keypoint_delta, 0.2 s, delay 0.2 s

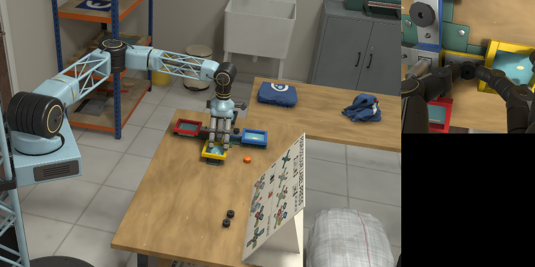R 151 1044 1733, 1 100 3, -7 3 -100, 19, tips 0 -23 175, 30 97 175, 0 20 177, -30 97 176. Base. Camera 1117, 4 52 85, 100 -7 0

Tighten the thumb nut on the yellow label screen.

R497499503517501475490500518t500521492i500498501m500469485r500498501 B500500500
